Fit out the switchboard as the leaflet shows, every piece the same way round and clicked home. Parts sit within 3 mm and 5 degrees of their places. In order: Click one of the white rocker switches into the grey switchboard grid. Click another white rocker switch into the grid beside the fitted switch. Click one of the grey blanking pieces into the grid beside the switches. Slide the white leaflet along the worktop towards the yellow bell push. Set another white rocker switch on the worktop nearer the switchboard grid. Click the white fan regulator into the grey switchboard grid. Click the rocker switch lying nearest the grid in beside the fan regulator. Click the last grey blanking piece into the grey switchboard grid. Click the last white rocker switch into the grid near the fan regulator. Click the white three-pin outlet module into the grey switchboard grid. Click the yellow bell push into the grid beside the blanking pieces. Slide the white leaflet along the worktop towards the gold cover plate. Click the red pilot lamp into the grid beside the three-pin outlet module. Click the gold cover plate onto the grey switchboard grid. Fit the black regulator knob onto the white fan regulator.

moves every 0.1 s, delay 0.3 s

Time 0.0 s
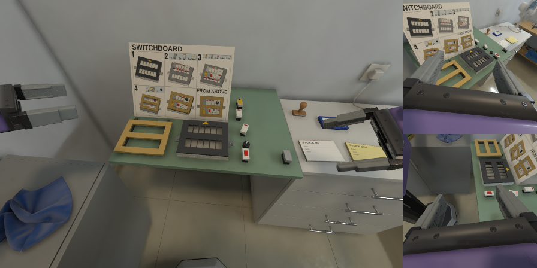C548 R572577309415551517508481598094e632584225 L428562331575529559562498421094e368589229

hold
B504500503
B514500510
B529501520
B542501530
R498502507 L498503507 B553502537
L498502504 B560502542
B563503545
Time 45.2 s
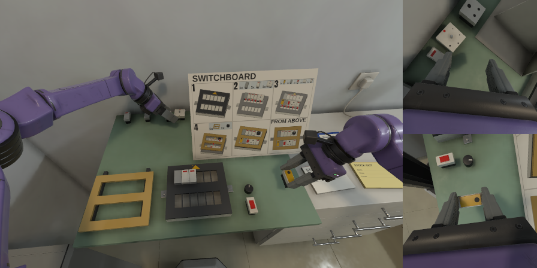C548 R563617310450587498496499600044e634585241 L472623384554582519551486415065e410557298

L498500504
hold
hold
L499514499
L498527499499499500500
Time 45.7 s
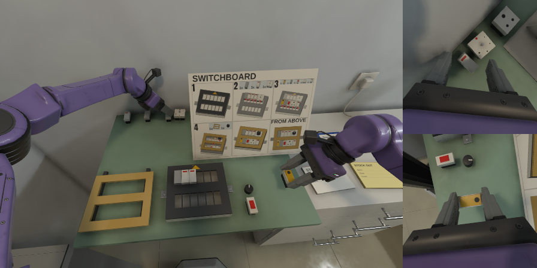C548 R563617310450587498496500600044e634585240 L466624394543584534562500422065e414556299

L498531499
L498524500
L499513500
L500505499
hold
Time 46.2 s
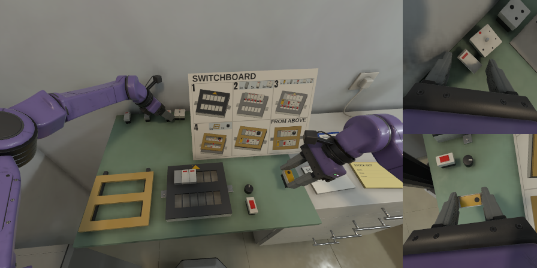C548 R563617310450587498496500600044e634585240 L466632394542584534563499422065e414560300

L500500500500500500460
L500500500500500500460
L500500500500500500460
L500500500500500500490
L500500500500500500490
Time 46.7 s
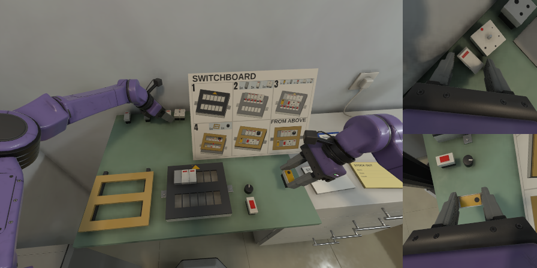C548 R563617310450587498496500600044e634585241 L466634394542584534563500422049e414562301

L500500500500500500490
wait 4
L500489493
L500480485
L499475470e480466481
L498479456
L498487450500495500500
L498494449500489500500
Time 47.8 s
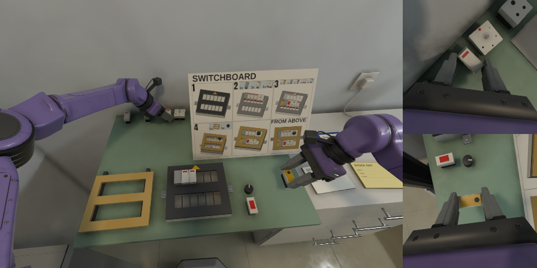C548 R563617310450587498496500600044e634585240 L466633393542584534563500422048e412559299

L498500450499484500500
L498502449499481500500e515445473
L498505449499480500500e535440474
L497507451500481501500e553441477
L496515460500486501500e554459485
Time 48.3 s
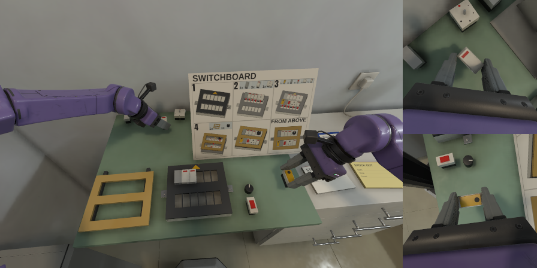C548 R563617310450587498496500600044e634585241 L465625372538584539571501430048e404541288

L496520471e546477495
L497518484e528492501
L498510493e513498502
L499503498499500500500e503500501
Le500500500
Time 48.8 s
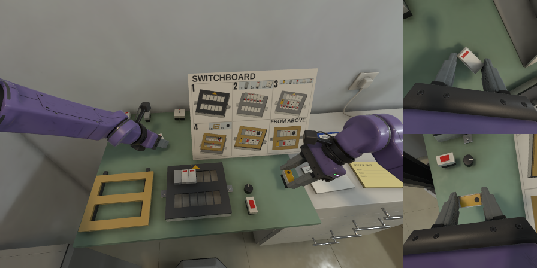C548 R563617310450587498496499600044e633585241 L463630354528584547586501448048e421521280

hold
hold
hold
hold
L500500500
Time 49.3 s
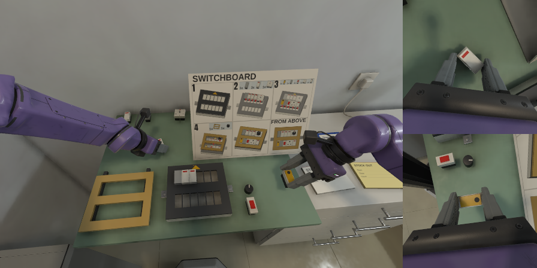C548 R563617310450587498496499600044e634585241 L463633352527584547586500449048e425520280

L500502500
L500504500
L500506500
L500506500
L500506499
L500500500
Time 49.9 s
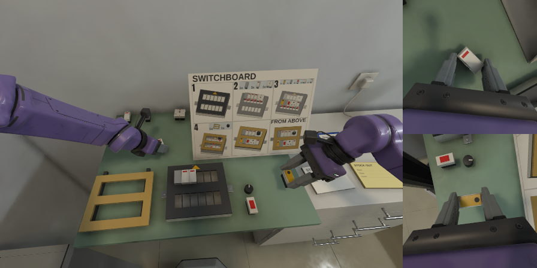C548 R563617310450587498496500600044e634585241 L463633352528584547586500449048e425520280

hold
L500500500
hold
hold
hold
